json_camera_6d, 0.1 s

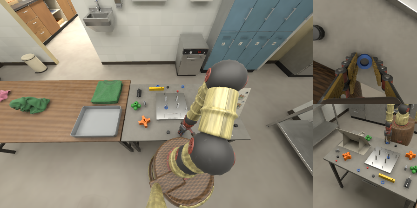R 230 255 931, 0 55 83, 85 -44 30, 33. Base. Camera 1740, 0 -55 -84
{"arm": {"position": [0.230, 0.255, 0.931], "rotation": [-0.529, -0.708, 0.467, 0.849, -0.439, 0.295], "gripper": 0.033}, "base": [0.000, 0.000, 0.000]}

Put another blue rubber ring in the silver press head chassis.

{"arm": {"position": [0.230, 0.251, 0.925], "rotation": [-0.529, -0.709, 0.466, 0.849, -0.439, 0.295], "gripper": 0.024}, "base": [0.000, 0.000, 0.000]}
